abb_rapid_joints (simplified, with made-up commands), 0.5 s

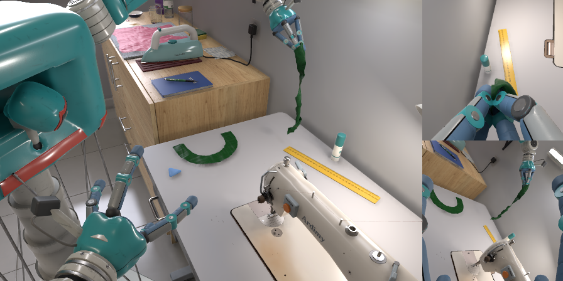R joints 37 26 -12 95 115 -78 32, 440 -77 1065, -19 98 -7, 98 19 2, 126, tips 0 -73 123, 72 0 123, 0 72 123, -72 0 123. L joints 103 105 -114 82 -34 42 -105, 514 579 1083, 68 -30 -67, 4 -90 44, 0, tips 0 5 125, 7 0 128, 0 -7 128, -6 0 128. Torso joints 441. Camera 668 -322 1394, -35 73 -59, 90 43 0
T_ROB_R: MoveAbsJ [37.2,26.3,-12.3,95.0,115.2,-77.6,31.7], v10, fine, tool0;
T_ROB_R: g_MoveTo 126.1;
T_ROB_R: Set_thumb [0.0,-72.5,123.2];
T_ROB_R: Set_index [72.4,0.0,123.3];
T_ROB_R: Set_middle [0.0,72.4,123.3];
T_ROB_R: Set_ring [-72.4,0.0,123.3];
T_ROB_L: MoveAbsJ [102.9,104.5,-114.4,82.3,-34.1,42.0,-104.7], v10, fine, tool0;
T_ROB_L: g_MoveTo 0.0;
T_ROB_L: Set_thumb [0.0,5.2,125.4];
T_ROB_L: Set_index [6.9,0.0,128.1];
T_ROB_L: Set_middle [0.0,-6.5,127.9];
T_ROB_L: Set_ring [-5.9,0.0,127.7];
Set_torso [440.9];

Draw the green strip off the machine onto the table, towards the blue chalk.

T_ROB_L: MoveAbsJ [102.9,104.5,-114.4,82.3,-34.1,42.0,-104.8], v10, fine, tool0;
T_ROB_L: Set_thumb [0.0,-16.7,111.1];
T_ROB_L: Set_index [-27.7,0.0,106.1];
T_ROB_L: Set_middle [0.0,27.5,106.3];
T_ROB_L: Set_ring [27.3,0.0,106.3];
